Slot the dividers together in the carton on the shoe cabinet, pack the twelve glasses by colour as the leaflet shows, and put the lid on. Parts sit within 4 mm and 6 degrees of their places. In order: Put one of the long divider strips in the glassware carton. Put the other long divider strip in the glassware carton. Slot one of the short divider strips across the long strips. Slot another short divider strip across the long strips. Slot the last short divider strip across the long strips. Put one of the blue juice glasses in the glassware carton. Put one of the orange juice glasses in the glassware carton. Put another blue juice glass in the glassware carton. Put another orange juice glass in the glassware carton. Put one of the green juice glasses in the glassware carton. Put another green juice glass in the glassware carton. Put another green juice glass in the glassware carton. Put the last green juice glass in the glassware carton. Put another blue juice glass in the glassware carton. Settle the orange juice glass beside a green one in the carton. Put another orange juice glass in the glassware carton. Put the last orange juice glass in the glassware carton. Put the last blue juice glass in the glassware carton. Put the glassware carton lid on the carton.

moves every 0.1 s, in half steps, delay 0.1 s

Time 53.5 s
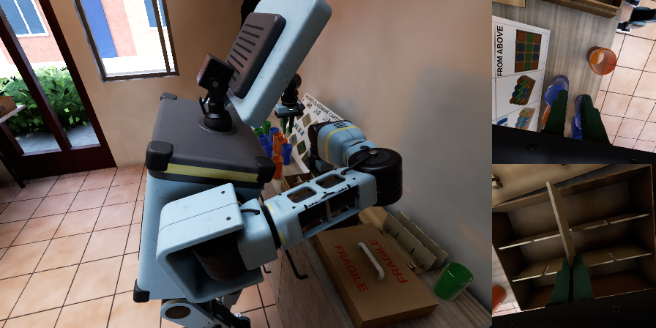C534 R564646425507600502519500402002e566580348 L545624491500600500402500482018e477584524

R506532501498500511500
R503534500
R502536499500500503500
R502540499
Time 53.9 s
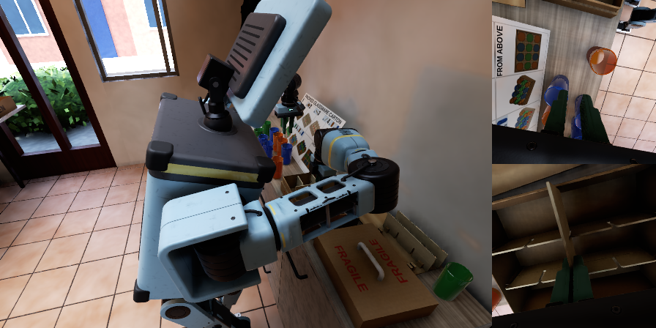C534 R565653425500600500519500402002e566586348 L545624491500600500402500482018e477584524

R501544502e499518506
R500542500
R500532500
R500520500
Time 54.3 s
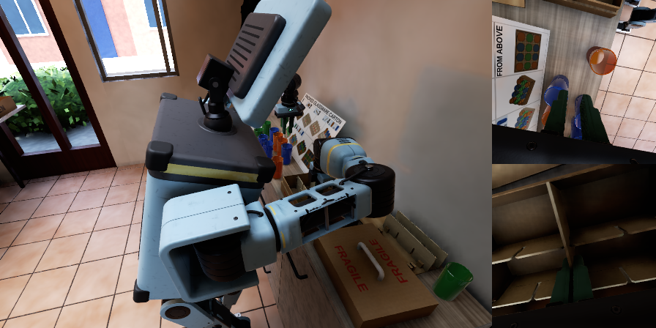C534 R565662425500600500519500402002e566590349 L545624491500600500402500482018e477584524

R500514500
hold
R500504500500500500516
hold
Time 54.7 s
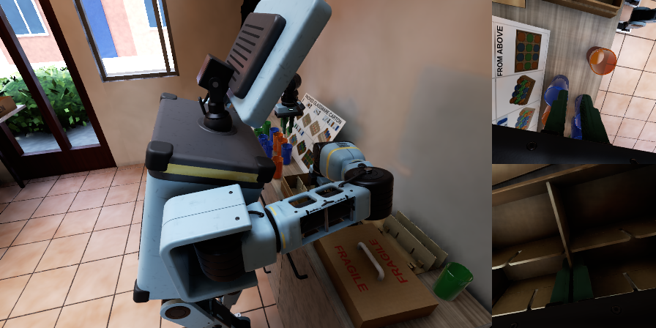C534 R565664425500600500519500402002e566591350 L545624491500600500402500482018e477584524

hold
R500498500
hold
hold
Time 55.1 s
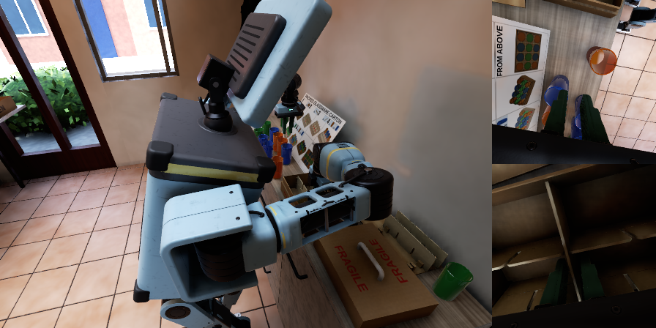C534 R565664425500600500519500402018e566591349 L545624491500600500402500482018e477584524

hold
hold
R500488500
R500472500
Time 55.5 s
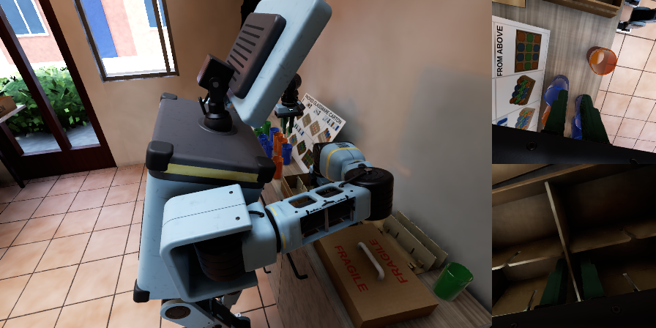C534 R565663425500600500519500402018e566591349 L545624491500600500402500482018e477584524

R500444500
R503424498
R514418489500506500500e500452487
R524430479500514500508e502456479
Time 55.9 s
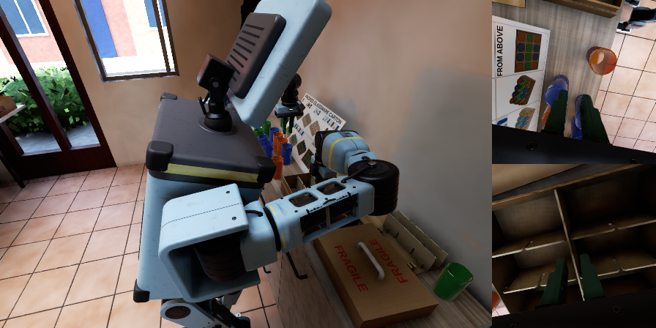C534 R567649424500600500518500402018e567583347 L545624491500600500402500482018e477584524

R533452470500524500500e506470471
R539474466498534501500e506484468
R547490460498538501500e508492464
R550494457500538500500
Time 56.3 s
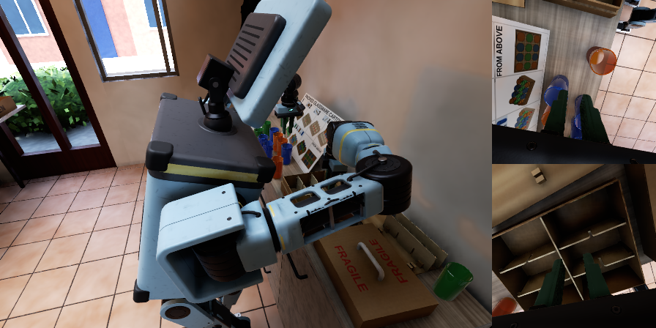C534 R575641417500600500495500400026e568578340 L545624491500600500402500482018e477584524

R551500454500538500500
R554498455500538500500
R554498455500538500500
R551500454500538500500
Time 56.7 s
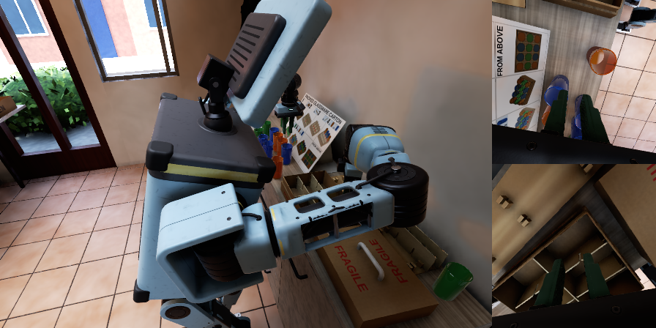C534 R587641407500600500467500406026e570578332 L545624491500600500402500482018e477584524

R551498454500538500500e503494470
R551498454500538500500
R554496455500538500500
R552500453500538500500
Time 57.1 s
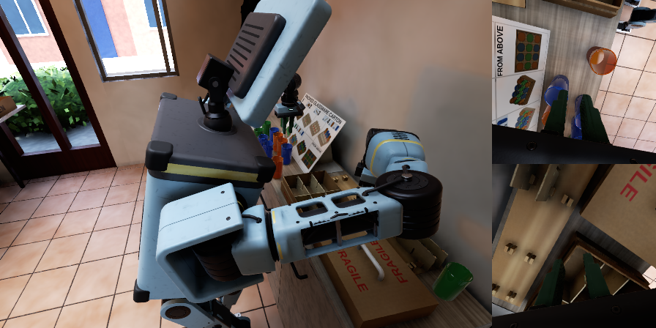C534 R598641398500600500441500419026e570578325 L545624491500600500402500482018e477584524

R552498456499538498500
R552498453499538498500
R551498454500538500500
R551498454500538500500e500498487
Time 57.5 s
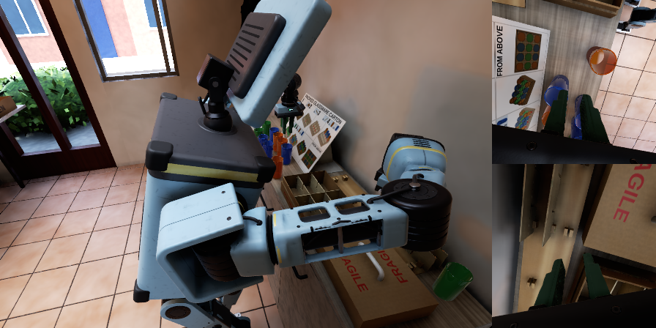C534 R609640388500600500420500440026e571579321 L545624491500600500402500482018e477584524

R552498456500538500500e500496493
R552496456500538500500
R547498460500534500500
R541498464499530498500
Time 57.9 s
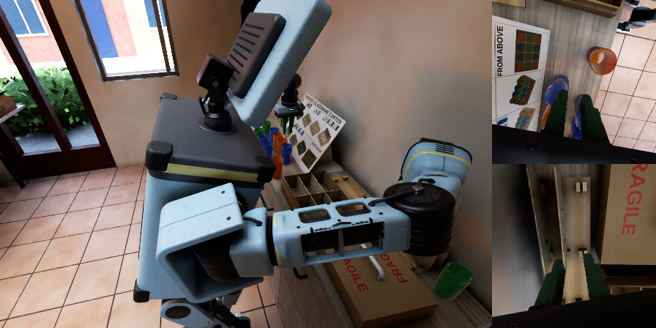C534 R620640379500600500407500464026e571579319 L545624491500600500402500482018e477584524

R528498474499522498500
R518500484500512500500
R508502491500506500500
R502500499
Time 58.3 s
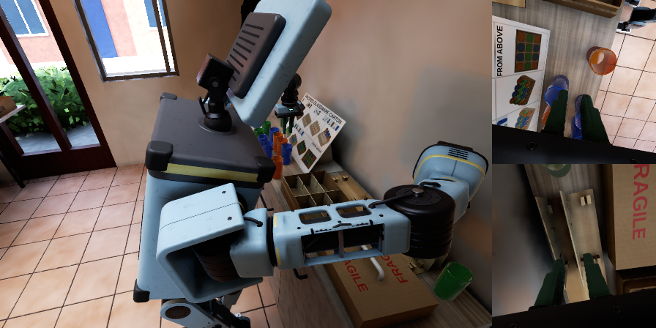C534 R625640375500600500403500475026e571580319 L545624491500600500402500482018e477584524

hold
hold
R500514500
R500530500
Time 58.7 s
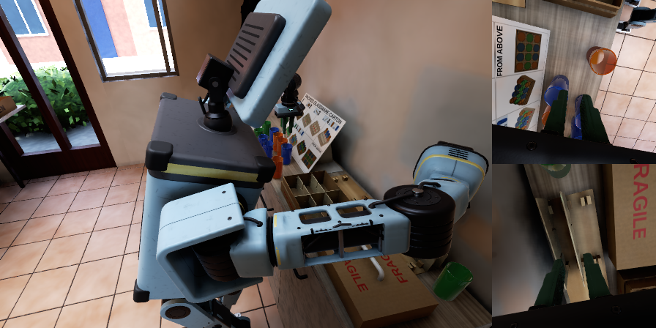C534 R625640375500600500403500475026e571581319 L545624491500600500402500482018e477584524

R500552500
R501566502e504528505
R498576501
R500572500
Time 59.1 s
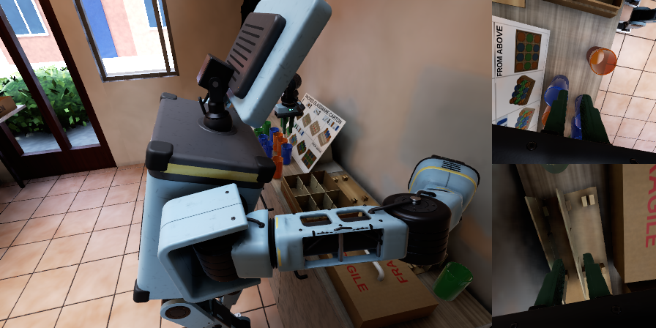C534 R625654375500600500403500475026e572587320 L545624491500600500402500482018e477584524

R500556500
R500538500500498500474
R498520501
hold
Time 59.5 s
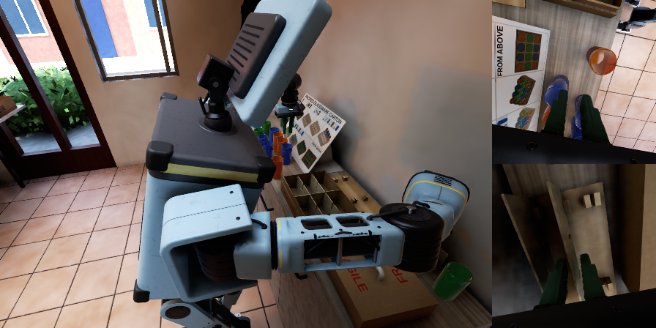C534 R625663375500600500403500474005e572592321 L545624491500600500402500482018e477584524

R500500500
hold
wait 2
R500488500
R500474500
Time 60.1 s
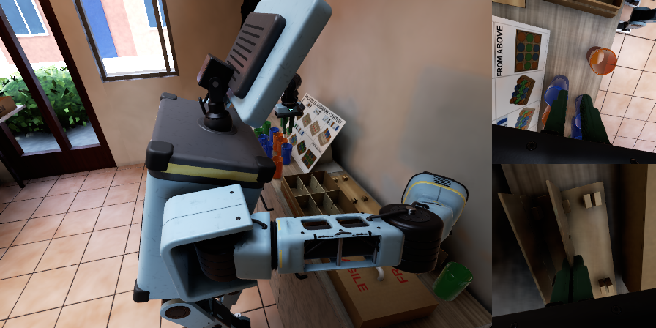C534 R625662375500600500403500474002e572592321 L545624491500600500402500482018e477584524

R498448501
R497426502e498456497
R490408510e496444498
R480404520e494446502
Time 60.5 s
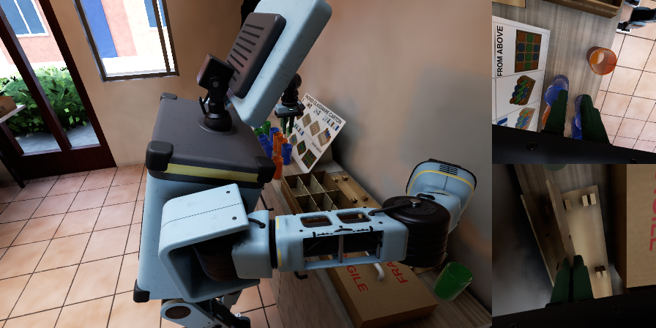C534 R624647376500600500403500474002e571583319 L545624491500600500402500482018e477584524

R474426525498490501500e492460503
R473444528500480500500
R474470525501470502500
R478476524501464502500
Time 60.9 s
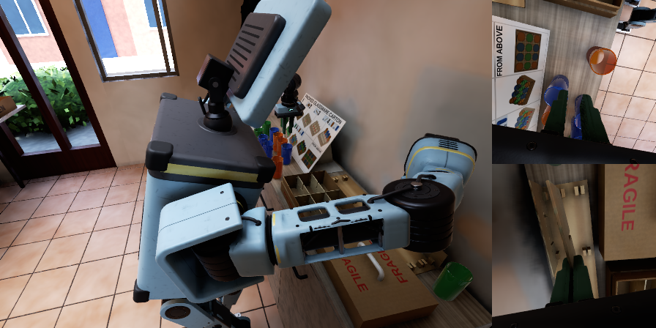C534 R618635381500600500408500461002e570577320 L545624491500600500402500482018e477584524

R478482521500464500500
R475484524500464500500
R474486525500462500500
R473490528500462500500e497490510
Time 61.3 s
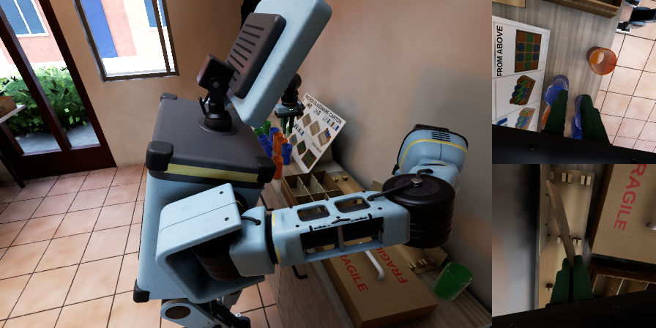C534 R613631386500600500422500437002e570575321 L545624491500600500402500482018e477584524

R470494530500464500500e497488512
R468494531500464500500
R467496532500462500500
R466498531500462500500
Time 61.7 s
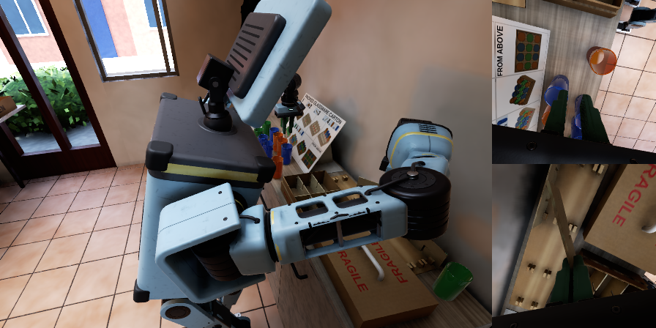C534 R606630393500600500443500418002e570574324 L545624491500600500402500482018e477584524

R467498532500464500500
R467498532500464500500
R465498534500464500500
R465498534500464500500
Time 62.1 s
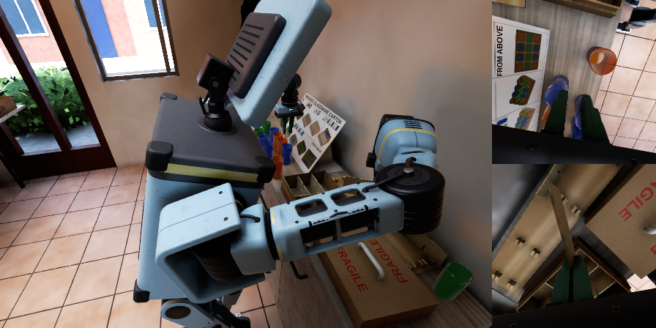C534 R598629400500600500468500405002e569574327 L545624491500600500402500482018e477584524

R464498532500462500500e497492522
R464498532500462500500
R467498532500464500500
R467498532500464500500
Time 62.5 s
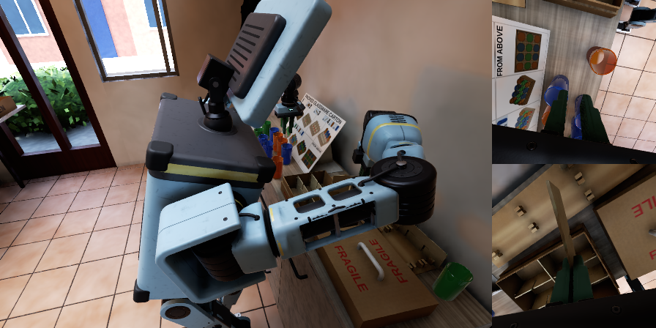C534 R591629407500600500496500400002e569573332 L545624491500600500402500482018e477584524

R470498530500466500500
R474498525500472500500
R480500517500480500500
R488500511500488500500
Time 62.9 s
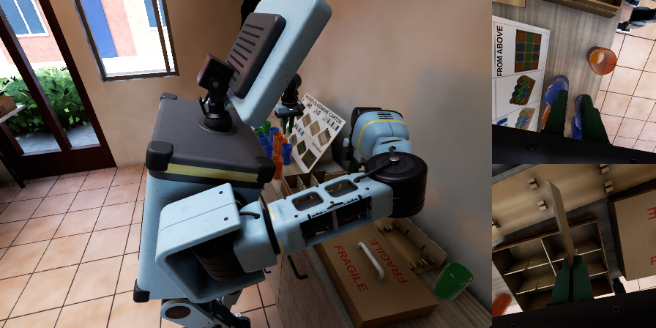C534 R585628412501600500517500401002e568574336 L545624491500600500402500482018e477584524

R495500506501494502500
hold
R500500500500500500500
hold
R497500500
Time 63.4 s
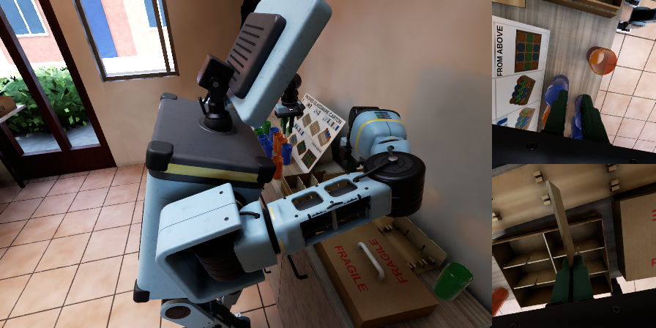C534 R584629413500600500520500402002e568574337 L545624491500600500402500482018e477584524

R493504498
R486510495500500497500
R472518493501500492500e501490484
R460526493503500490500
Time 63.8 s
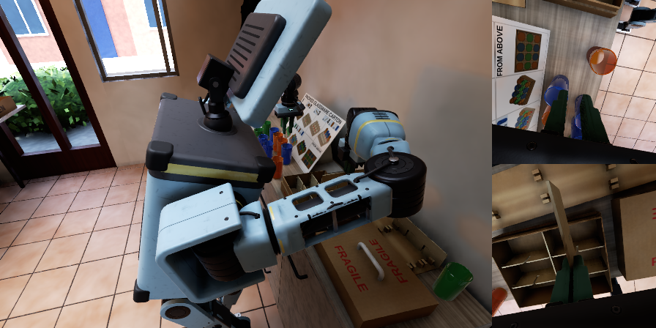C534 R582630412502600500519500402002e568573335 L545624491500600500402500482018e477584524

R451532492503500490500
R450536490501500492500
R458536491500502493500
R468534494
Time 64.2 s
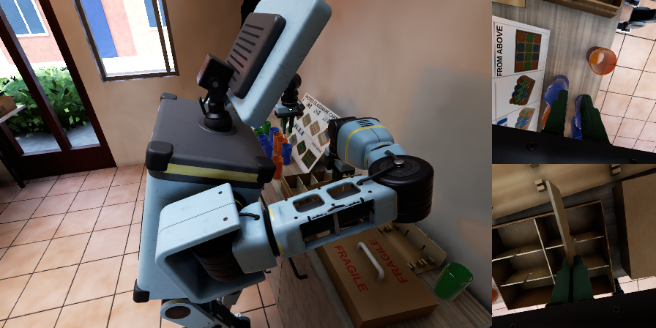C534 R572637410510600502519500402002e569574332 L545624491500600500402500482018e477584524

R478532497500500500500
R486530498
R488522497
R488516497500500503500
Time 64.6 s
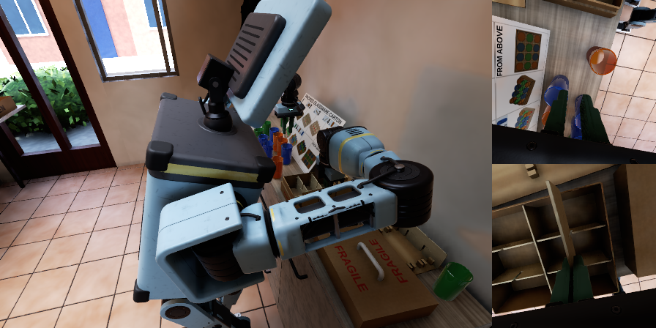C534 R567644409510599502519500402002e569577332 L545624491500600500402500482018e477584524

R493516498499500506500e501506502
R500522500498500511500e502512503
R504526502498500514500
R506530501497500512500
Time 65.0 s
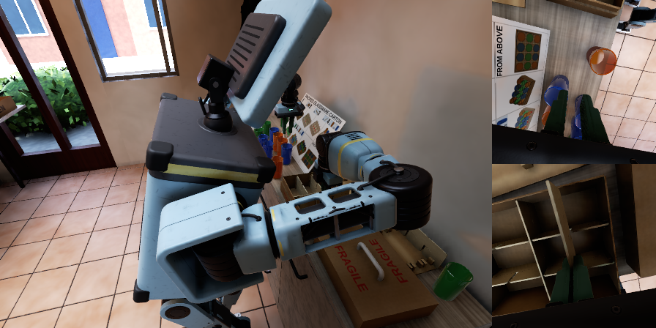C534 R567648409504600501519500402002e570580332 L545624491500600500402500482018e477585524

R504532499
R502536499
R500542500
R500544500
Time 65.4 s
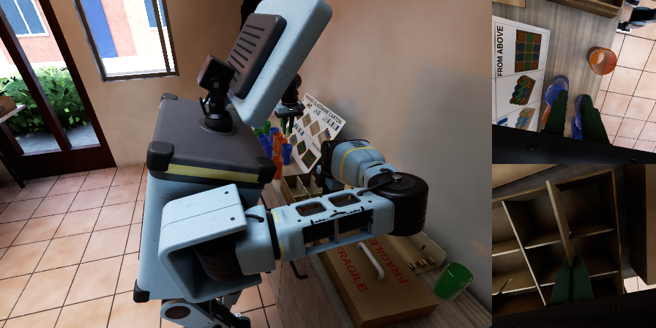C534 R567655409500600500519500402002e571585333 L545624491500600500402500482018e477585524

R500538500
R500530500
R500522500
R500514500
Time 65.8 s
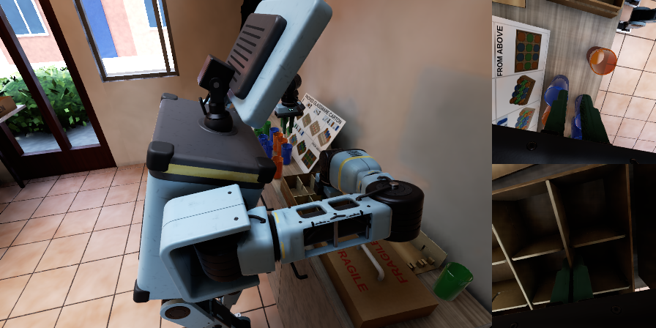C534 R567663409500600500519500402002e571589334 L545624491500600500402500482018e477585524

R500506500
R500506500500500500516
hold
hold
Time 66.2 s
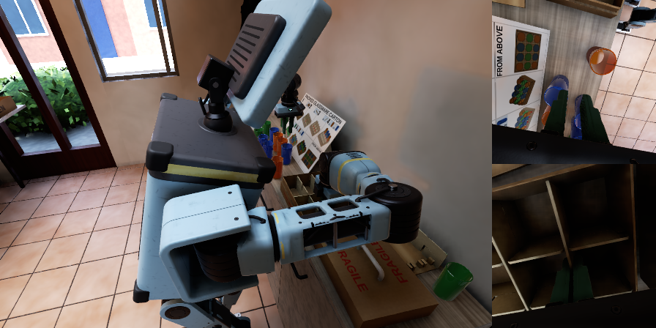C534 R567664409500600500519500402011e571590334 L545624491500600500402500482018e477585524

hold
hold
hold
hold
R500488500e499486498 L500504510500498500540
